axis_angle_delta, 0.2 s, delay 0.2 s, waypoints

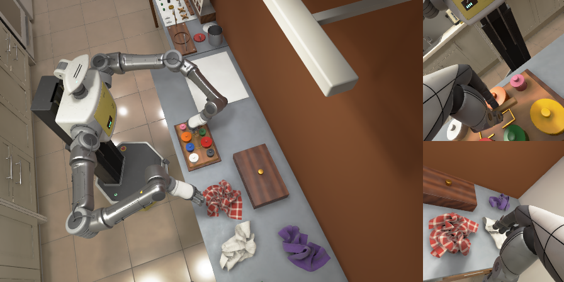R 577 -458 1116, 0 0 -100, 97 -26 0, 104, tips 9 -10 133, 25 112 135, 7 113 135, -11 113 131. L 579 -25 950, -1 1 -100, 96 27 -1, 0, tips 17 -39 134, 17 -62 136, 7 -48 68, -11 -47 60. Base. Camera 723 -833 2366, -3 46 -89, 100 1 -3

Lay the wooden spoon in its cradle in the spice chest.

right position: 0.0 0.1 0.0; rotation: -0.09 -0.04 0.99 0.3
left position: 0.1 -3.9 -2.2; rotation: -0.18 -0.14 0.97 4.2; thumb: 0.1 -0.8 -0.3; index: 0.2 0.8 -0.3; middle: 0.0 0.1 0.1; ring: 0.0 0.0 0.0
base: 0.0 0.0 0.0
